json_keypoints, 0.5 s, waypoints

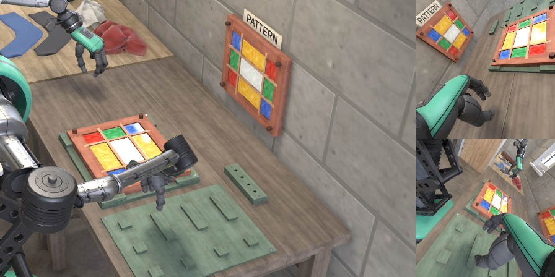R 376 -315 118, -1 0 -100, 7 100 0, 58, tips 15 10 125, 24 83 125, 6 83 125, -10 40 66, -21 39 59. L 453 322 116, 0 0 -100, -70 71 0, 26, tips 15 -26 125, 24 -67 126, 7 -67 125, -10 -40 66, -22 -39 59. Base. Camera -173 -1449 1159, 43 71 -57, 88 -48 7
{"right": {"points": [376.5, -315.0, 238.1, 373.0, -354.0, 118.2, 378.2, -276.2, 118.1], "thumb": [15.0, 10.4, 124.6], "index": [23.7, 83.5, 125.5], "middle": [6.3, 83.3, 125.3], "ring": [-9.8, 40.0, 65.7], "little": [-21.3, 39.1, 59.3]}, "left": {"points": [453.3, 322.3, 236.0, 437.0, 339.0, 116.1, 469.3, 306.0, 116.0], "thumb": [15.1, -26.1, 124.6], "index": [23.7, -67.5, 125.9], "middle": [6.6, -67.1, 125.5], "ring": [-9.8, -39.9, 65.7], "little": [-21.7, -39.2, 59.5]}, "base": [0.0, 0.0, 0.000]}

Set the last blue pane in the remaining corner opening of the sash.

{"right": {"points": [375.9, -317.9, 237.4, 373.7, -357.2, 117.5, 378.8, -279.2, 117.3], "thumb": [15.1, 10.2, 124.6], "index": [23.7, 83.7, 125.5], "middle": [6.4, 83.6, 125.2], "ring": [-9.9, 40.6, 64.9], "little": [-21.4, 39.4, 58.9]}, "left": {"points": [453.6, 322.5, 235.7, 437.1, 339.3, 115.8, 469.6, 306.2, 115.7], "thumb": [14.4, -25.7, 124.6], "index": [23.7, -67.6, 125.9], "middle": [6.6, -67.0, 125.4], "ring": [-9.9, -40.6, 65.2], "little": [-21.6, -39.7, 59.1]}}
